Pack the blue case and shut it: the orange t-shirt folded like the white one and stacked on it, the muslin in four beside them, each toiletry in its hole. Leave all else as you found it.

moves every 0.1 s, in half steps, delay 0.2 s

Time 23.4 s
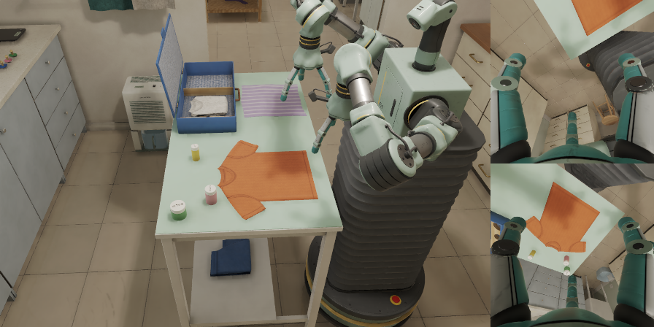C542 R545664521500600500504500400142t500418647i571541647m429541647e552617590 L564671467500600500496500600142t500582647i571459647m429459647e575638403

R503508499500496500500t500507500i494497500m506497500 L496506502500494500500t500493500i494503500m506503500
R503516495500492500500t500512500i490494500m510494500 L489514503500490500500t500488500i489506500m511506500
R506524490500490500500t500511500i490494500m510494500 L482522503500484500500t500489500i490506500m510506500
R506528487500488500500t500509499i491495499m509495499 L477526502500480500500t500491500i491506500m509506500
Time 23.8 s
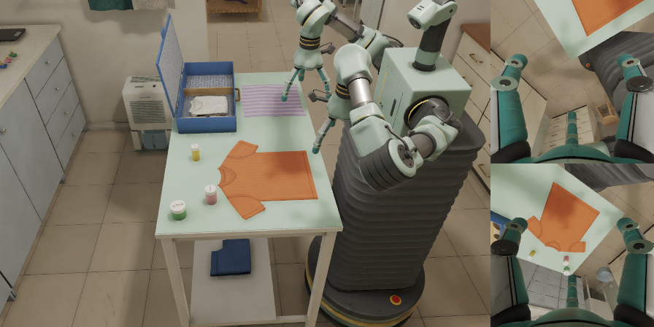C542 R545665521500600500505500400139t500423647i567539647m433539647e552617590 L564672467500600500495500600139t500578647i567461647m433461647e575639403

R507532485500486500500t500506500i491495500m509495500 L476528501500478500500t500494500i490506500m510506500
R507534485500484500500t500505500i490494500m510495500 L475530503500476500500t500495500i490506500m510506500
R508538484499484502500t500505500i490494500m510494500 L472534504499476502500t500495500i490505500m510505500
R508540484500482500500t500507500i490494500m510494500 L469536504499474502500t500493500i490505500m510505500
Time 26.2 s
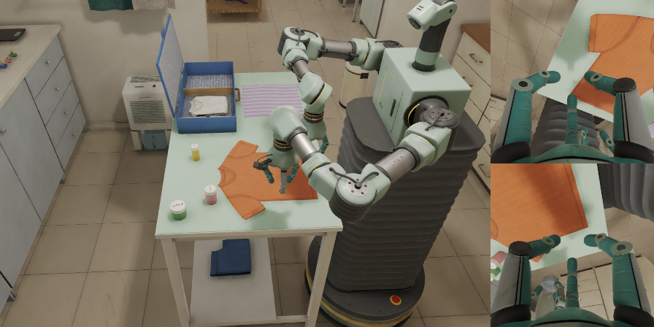C542 R551713497500600500569500427043t500471647i526515646m474515646e540645566 L525716467500600500409500542044t500530647i526485646m474485646e564670410

R508550476500478500500 L463544503499468502500
R509546478500480500500 L463542503499468502500
R508544479500480500500 L465538504499470502500
R507542481499480502500 L467538503500470500500
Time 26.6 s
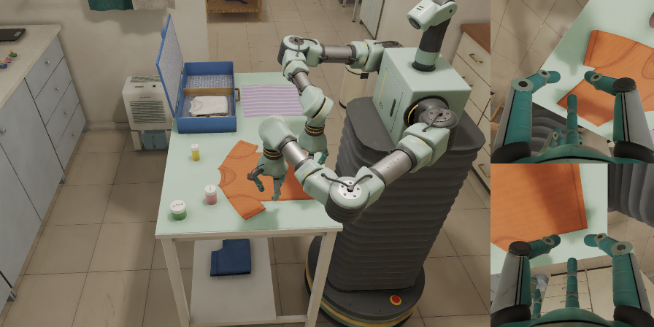C542 R552722493500600500577500437043t500471647i526515646m474515646e540651561 L518724467500600500403500524044t500530647i526485646m474485646e562675413

R506540483499482502500 L468536502499472502500
R508538484500484500500 L470534503500474500500
R508534484500484500500 L472530504499478502500
R507532485500486500500 L475528503499478502500
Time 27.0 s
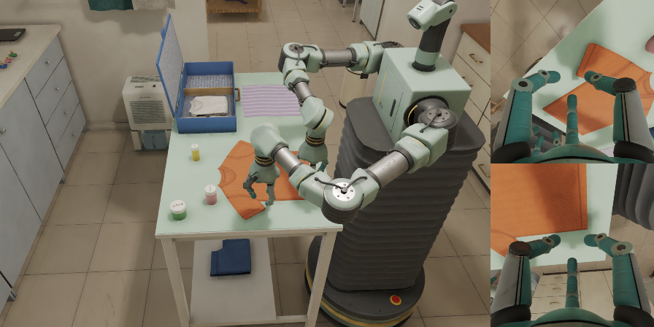C542 R553730489500600500584500446043t500471647i526515646m474515646e540655557 L512730467500600500400500508044t500530647i526485646m474485646e560680416

R506530487498486499500 L479526503499480502500
R505526489497488501500 L482522503500482500500
R504516493 L487512501
L494506501
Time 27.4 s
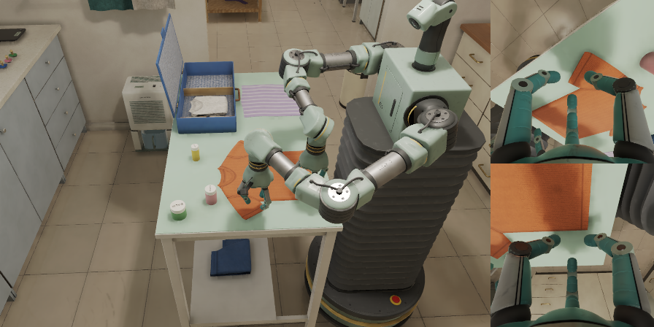C542 R553735486500600500588500453043t500471647i526515646m474515646e541659554 L508735468500600500400500496044t500530647i526485646m474485646e559683419

hold
R502498501500500500500
hold
hold
hold
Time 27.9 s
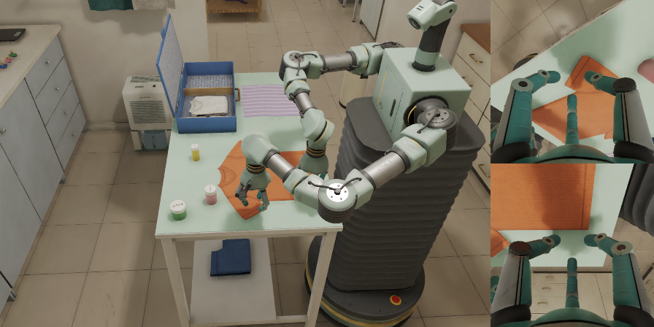C542 R553737485500600499589500455043t500471647i526515646m474515646e541661553 L506737468500600500400500492044t500530647i526485646m474485646e558685421

hold
R503496502
R505494503 L504494505
L504492505
R504496505
hold
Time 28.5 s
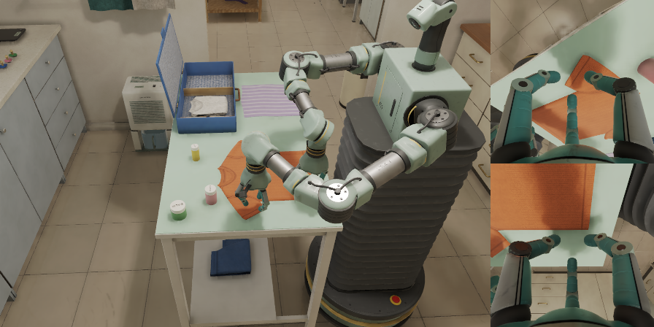C542 R554737485500600500589500455043t500471647i526515646m474515646e541661553 L507737468500600500400500492044t500530647i526485646m474485646e558685421

hold
hold
R502502501 L502502501
R502508501 L502506501
R502516501 L503516502
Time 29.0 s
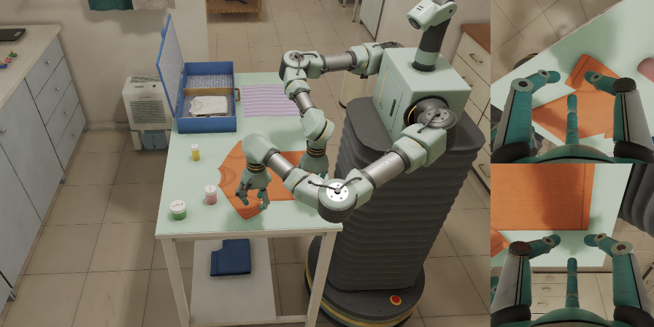C542 R554737486500600500589500455043t500471647i526515646m474515646e541661553 L507737468500600500400500492044t500530647i526485646m474485646e558684421

R503524502 L503524502
R502530501 L503532502
R502536501 L503536502
R502540501 L503540502
